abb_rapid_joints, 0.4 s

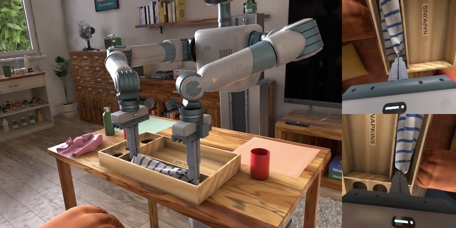R joints 92 7 -102 66 -85 81 -32, 707 -27 51, 0 0 -100, 100 0 0, 3. L joints 97 34 -112 79 101 -72 -47, 708 227 57, 0 0 -100, -100 -1 0, 2. Torso joints 604. Base. Camera 1309 674 460, -72 -63 -28, -64 77 -6
T_ROB_R: MoveAbsJ [91.8,6.9,-102.3,65.9,-84.7,81.2,-31.6], vmax, fine, tool0;
T_ROB_R: g_MoveTo 2.6;
T_ROB_L: MoveAbsJ [97.5,34.2,-112.1,79.2,100.8,-72.2,-47.5], vmax, fine, tool0;
T_ROB_L: g_MoveTo 1.8;
Set_torso [603.9];
Set_base [0.0,0.0,0.0];

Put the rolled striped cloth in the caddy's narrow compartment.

T_ROB_R: g_MoveTo 0.0;
T_ROB_L: MoveAbsJ [96.3,33.4,-112.1,78.3,100.1,-71.2,-47.4], vmax, fine, tool0;
T_ROB_L: g_MoveTo 0.0;
